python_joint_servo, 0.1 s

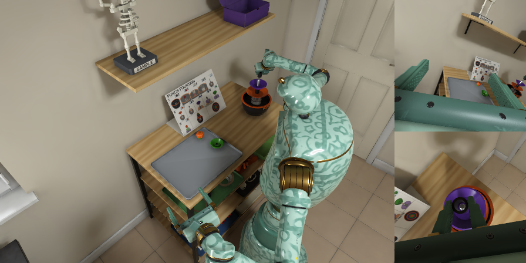R joints 112 120 -101 112 81 -95 -93, 244 -708 307, 25 -55 -80, -91 -41 -1, 27. L joints -4 54 51 112 -82 83 -51, 382 422 498, 70 -71 -7, -69 -70 16, 110. Torso joints 458. Base. Camera 182 870 1289, 22 -68 -70, -96 -27 -4
right.servo_j([1.958, 2.097, -1.756, 1.951, 1.412, -1.656, -1.623])
right.gripper.move(0.027)
left.servo_j([-0.072, 0.947, 0.886, 1.952, -1.438, 1.449, -0.894])
left.gripper.move(0.110)
torso.move(0.458)
base.move(0.000, 0.000, 0.000)

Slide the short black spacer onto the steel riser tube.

right.servo_j([1.955, 2.100, -1.774, 1.947, 1.394, -1.632, -1.627])
right.gripper.move(0.022)
